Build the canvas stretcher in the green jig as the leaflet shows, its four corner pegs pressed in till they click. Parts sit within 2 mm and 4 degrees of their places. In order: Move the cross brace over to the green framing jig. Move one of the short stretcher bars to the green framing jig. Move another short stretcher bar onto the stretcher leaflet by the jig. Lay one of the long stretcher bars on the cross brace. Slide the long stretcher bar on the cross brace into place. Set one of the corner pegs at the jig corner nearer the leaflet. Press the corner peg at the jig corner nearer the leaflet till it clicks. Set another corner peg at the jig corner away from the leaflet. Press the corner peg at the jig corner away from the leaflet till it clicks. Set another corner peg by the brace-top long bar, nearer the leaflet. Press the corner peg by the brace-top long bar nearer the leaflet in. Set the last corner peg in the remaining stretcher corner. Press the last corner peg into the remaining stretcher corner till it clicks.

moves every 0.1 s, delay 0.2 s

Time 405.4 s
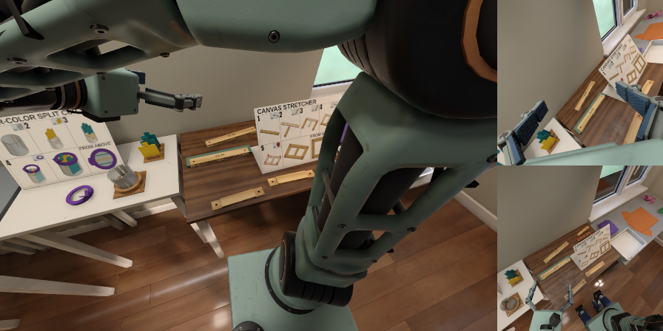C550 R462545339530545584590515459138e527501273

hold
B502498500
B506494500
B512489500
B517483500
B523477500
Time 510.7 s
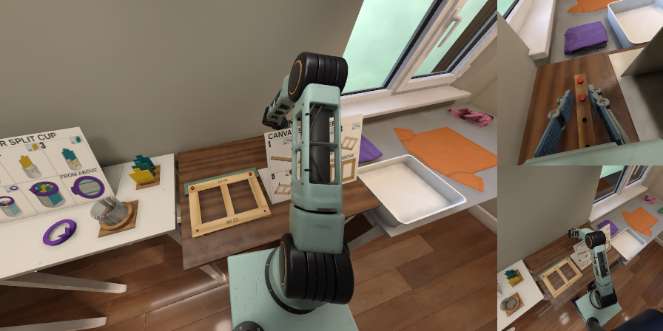C550 R576649417568568528537500407035e539539336

R500499500500500500465
hold
hold
hold
hold
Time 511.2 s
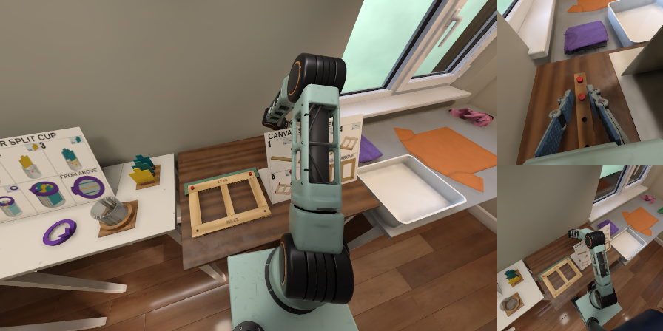C550 R575649417568568528537500407027e538540336

hold
R500498500
R500487500
R497477499
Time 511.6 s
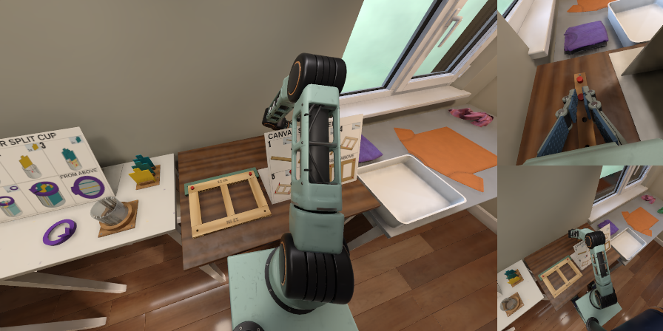C550 R575649417568568528537500407014e538540336

R483480495
R468489490
R456495486
R452497482
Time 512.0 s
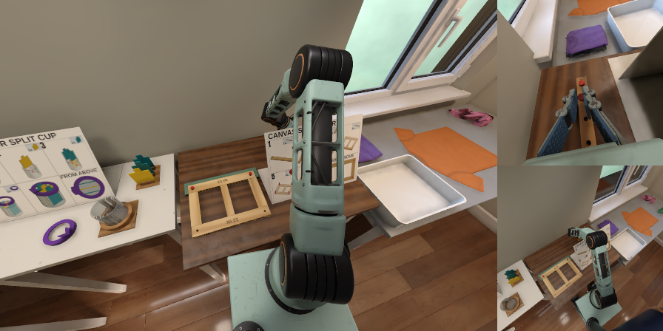C550 R572642416568568528538501407014e537535333

R452499479e481496496
R454499477500501500500e483497496
R454500475
R455500473499501500500
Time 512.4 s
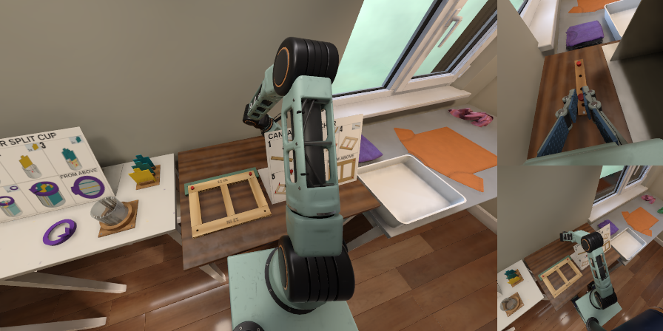C550 R553641408568567528538501407014e529532331

R458500471
R459500468
R461500465500501500500
R465500463
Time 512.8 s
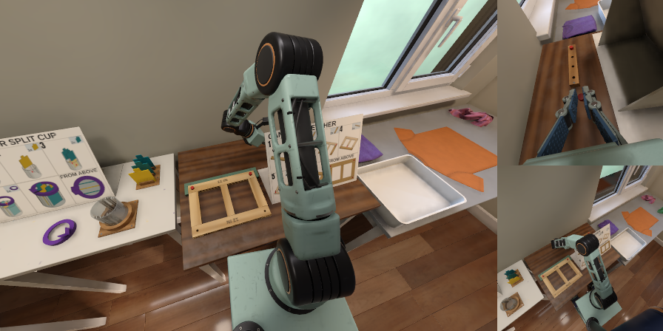C550 R533640396568568528537500407014e520530327

R468501460
R471500456
R477500454
R481500452e491492487
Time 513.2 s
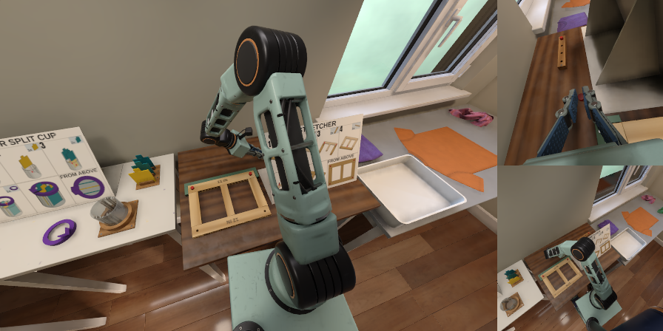C550 R517640380568568528537501407014e512527322

R486501450e493492487
R493500450e494491485
R499500449e495489484
R504500448e497489483
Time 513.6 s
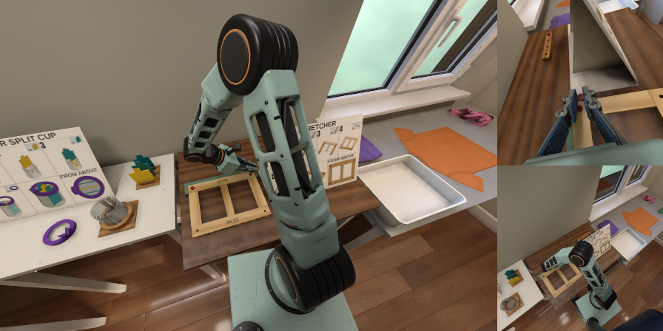C550 R509641359568568528537501407014e508523316

R510500449
R514500450
R518500452
R521500456
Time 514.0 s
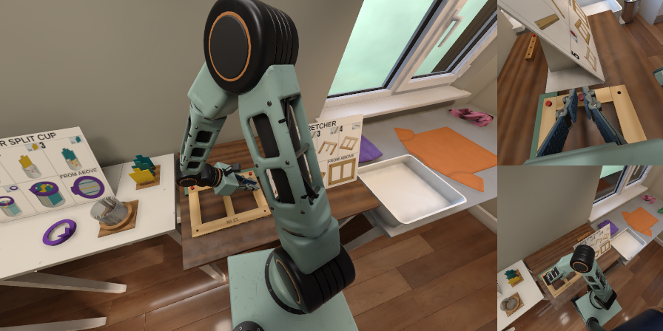C550 R510641336568567528537501407014e506518308

R519500467
R515500476
R508500488
R503500496
